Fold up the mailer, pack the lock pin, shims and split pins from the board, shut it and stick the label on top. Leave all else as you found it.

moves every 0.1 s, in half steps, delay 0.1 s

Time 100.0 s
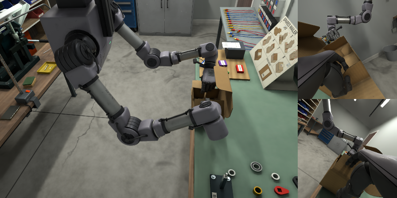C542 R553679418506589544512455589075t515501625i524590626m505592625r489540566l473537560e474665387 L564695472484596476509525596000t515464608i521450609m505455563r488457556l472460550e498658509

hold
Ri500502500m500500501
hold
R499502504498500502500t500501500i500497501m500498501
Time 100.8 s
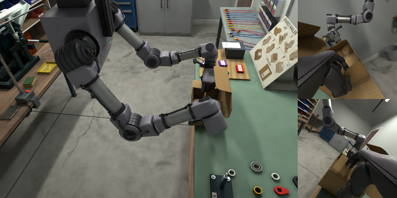C542 R554681422506592539514461591068t515504625i524587625m505587625r489540566l473537560e475666393 L564695472484596476509525596000t515464608i521450609m505455563r488457556l472460550e498658509

R501536525472500504500t500504500m500495500
R502534519466500505500t500504500i500495500m500496501
R500532510462500506500t500504500i500495500m500496501
R497528503464500505500t500504500i500495500m500501501
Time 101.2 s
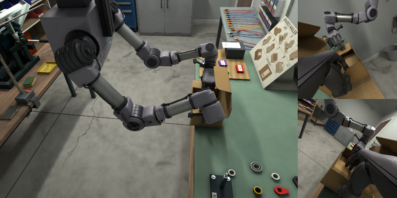C542 R555688427503598519514481597056t515510625i524581625m505580625r489540566l473537560e478665410 L564695473484596476509525596000t515464608i521450609m505455563r488457556l472460550e498658509

R497520503476500499500t500504500i500495500
R497514503488500491500t500504500i500501500m500502500
R496510501495500487500t500505500
R495508497495500485500t500505500
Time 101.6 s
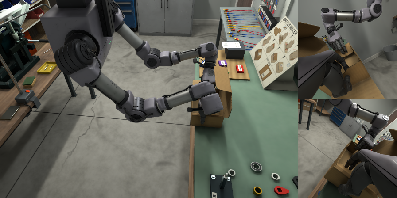C542 R554692427505600504514495599050t515514625i523578625m505581625r489540566l473537560e476666417 L564695473484596476509525596000t515464608i521450609m505455563r488457556l472460550e498658509

R495506495497500487500t500504500
R495504495497500487500t500504500
R495506495497500487500t500504500
R495506495497500487500t500504500i500500501
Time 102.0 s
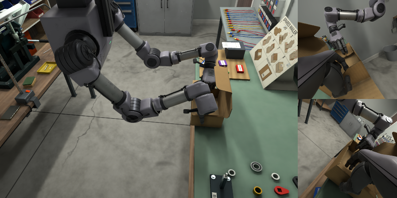C542 R554693426514599502514496599047t515519625i523580625m505581625r489540566l473537560e473668418 L564695473484596476509525596000t515464608i521450609m505455563r488457556l472460550e498658509

R495504495497500487500t500504500i500500501
R495504495497500487500t500504500i500499500
R495502493t500504500i500500499
R498502491t500504500
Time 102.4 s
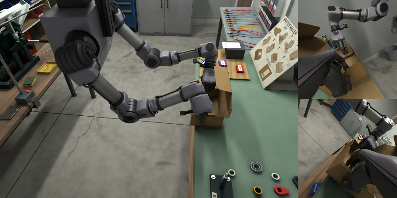C542 R554693425523597500514497599042t515525625i524582626m505581625r489540566l473537560e468670419 L564695473484596476509525596000t515464608i521450609m505455563r488457556l472460550e498658509

R498502489t500504500
R498502491498500500500t500504500i500499500
R498502491t500504500i500499500
R498502491t500503500i500499500
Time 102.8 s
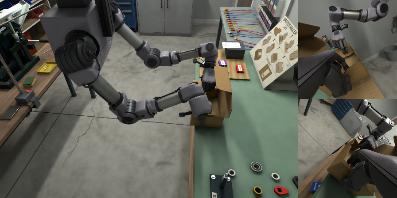C542 R554693424524597499514497599039t515529625i524584625m505582625r489540566l473537560e468670418 L564695473484596476509525596000t515464608i521450609m505455563r488457556l472460550e498658509

R496502489t500503500i500499500
R496502489t500503500
Rt500503500m500499500
Rt500503500i500499500m500499500
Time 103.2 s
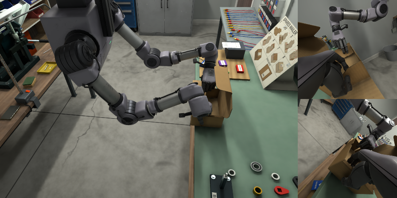C542 R553693422524597499514498599036t515533625i524586625m505583625r489540566l473537560e468670417 L564695473484596476509525596000t515464608i521450609m505455563r488457556l472460550e498658509

Rt500503500
Rt500503500m500499500
Rt500503500
Rt499503500
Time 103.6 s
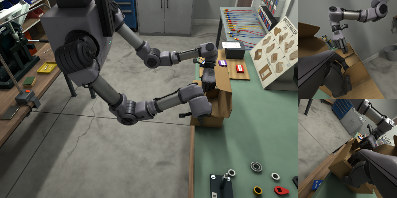C542 R553693422524597499514498599033t516537625i524586625m505583626r489540566l473537560e468670416 L564695473484596476509525596000t515464608i521450609m505455563r488457556l472460550e498658509

Rt499504500
Rt500500499
Rt501506497i500495500m500495499r500500499l500501499
R498502498r500500498l500501498
Ri500495500r500500497
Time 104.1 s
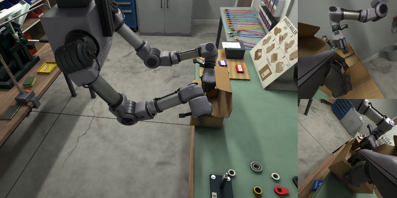C542 R553693422524597499514498599031t515539624i524586625m505583626r489540566l473537559e468670416 L564695473484596476509525596000t515464608i521450609m505455563r488457556l472460550e498658509

R498500498t501506498i500496500m500496499l500500498
Rt501506498i500496500r500500498
Rt501507498i500495500m500496499l500500498
R498500500t501508497r500501498
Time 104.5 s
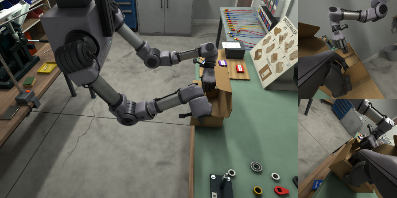C542 R553694422524597499514498599025t515541623i524583625m505580625r489540563l473538557e468670416 L564695473484596476509525596000t515464608i521450609m505455563r488457556l472460550e498658509

Rt501509497i500495500m500496500
R498500500t501509497i500495500m500495500r500500498l500501499
Rt501510496m500495499r500500498l500501498
Rt502512496i500494500m500494499r500500498
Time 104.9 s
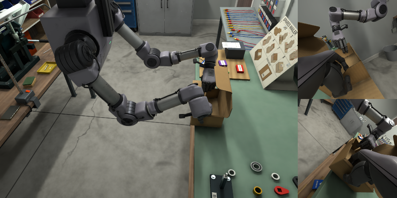C542 R553694421524597499514498599021t515543623i523580625m505578625r488541561l473539555e468670416 L564695472484596476509525596000t515464608i521450609m505455563r488457556l472460550e498658509

Rt502513495i500494499r500501498
Rt502514495i500494499m500494499l500501499
Rt502515494i500494499m500494499
R500502500500502500500t502516493m500494498
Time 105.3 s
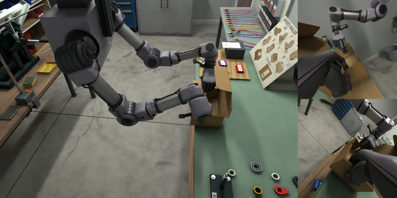C542 R553693421524597499514498599016t515545623i523576625m505574625r488542559l473539553e468670416 L564695472484596476509525596000t515464608i521450609m505455563r488457556l472460550e498658509

Rt502518492i500494499m500494498
R500500502t502518492m500494498
Rt502520492i500494499m500493499
Rt502521491i500494499
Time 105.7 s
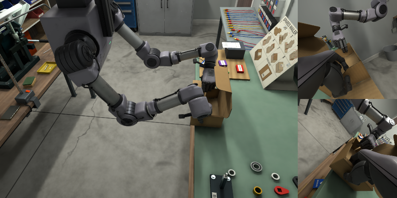C542 R553694421524597498514499599010t516547622i523573624m505571624r488543559l472540553e468670416 L564695472484596476509525596000t515464608i521450609m505455563r488457556l472460550e498658509

R500500502t502522490i500493499m500492498r500500499l500500499
Rt503523489i500492499m500491497r500500498
Rt503524488i500491498m500490497
hold
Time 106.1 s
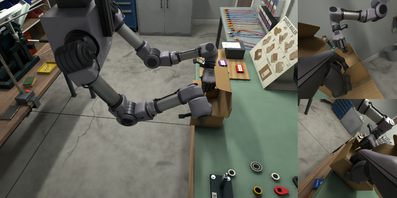C542 R553694421524597498514499599009t515548623i523572625m505571624r488543558l472540552e468670416 L564695472484596476509525596000t515464608i521450609m505455563r488457556l472460550e498658509

Rt503525487i500491498m500490497
Rt504526486i500491498r500500498l500500499
Rt504527485
R500500502i500492498
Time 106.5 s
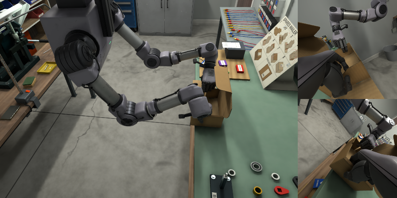C542 R553694421524597498514499599006t515549623i523570624m505569624r488543558l472540552e468670416 L564695472484596476509525596000t515464608i521450609m505455563r488457556l472460550e498658509

hold
hold
R500498500500500510500t503523489i500495499m500493498l500501500
R502498500500502518500t502518491i500497499m500496498
